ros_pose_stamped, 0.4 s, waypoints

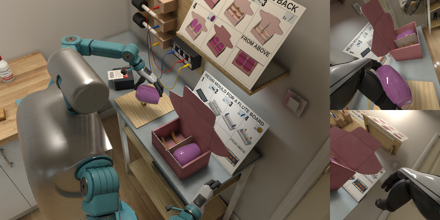R 465 -299 136, 72 27 -64, 60 22 77, 32, tips 15 23 124, 21 70 125, 4 70 125. L 446 282 165, -10 -1 -99, -75 65 7, 96, tips 16 18 119, 21 -116 119, 4 -107 124. Base. Camera 43 -693 1204, 31 59 -74, 90 -44 2
right_pose: {position: {x: 0.4654, y: -0.2992, z: 0.1357}, orientation: {x: 0.520, y: 0.743, z: 0.348, w: 0.240}}
right_gripper: {position: 0.0322}
right_thumb: {thumb_x: 0.0153, thumb_y: 0.0231, thumb_z: 0.1241}
right_index: {index_x: 0.0210, index_y: 0.0702, index_z: 0.1254}
right_middle: {middle_x: 0.0042, middle_y: 0.0703, middle_z: 0.1252}
left_pose: {position: {x: 0.4464, y: 0.2819, z: 0.1654}, orientation: {x: 0.415, y: -0.908, z: -0.014, w: 0.048}}
left_gripper: {position: 0.0960}
left_thumb: {thumb_x: 0.0162, thumb_y: 0.0179, thumb_z: 0.1192}
left_index: {index_x: 0.0214, index_y: -0.1157, index_z: 0.1186}
left_middle: {middle_x: 0.0040, middle_y: -0.1074, middle_z: 0.1243}
base: {forward: 0.0000, left: 0.0000, turn_left: 0.000}

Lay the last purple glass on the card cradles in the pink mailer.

right_pose: {position: {x: 0.4654, y: -0.2994, z: 0.1355}, orientation: {x: 0.520, y: 0.743, z: 0.347, w: 0.240}}
right_gripper: {position: 0.0323}
right_thumb: {thumb_x: 0.0153, thumb_y: 0.0227, thumb_z: 0.1242}
right_index: {index_x: 0.0210, index_y: 0.0700, index_z: 0.1257}
right_middle: {middle_x: 0.0042, middle_y: 0.0699, middle_z: 0.1254}
left_pose: {position: {x: 0.4120, y: 0.2030, z: 0.2094}, orientation: {x: 0.544, y: -0.836, z: -0.022, w: 0.069}}
left_thumb: {thumb_x: 0.0142, thumb_y: 0.0129, thumb_z: 0.1212}
left_index: {index_x: 0.0202, index_y: -0.1093, index_z: 0.1210}
left_middle: {middle_x: 0.0050, middle_y: -0.1014, middle_z: 0.1263}
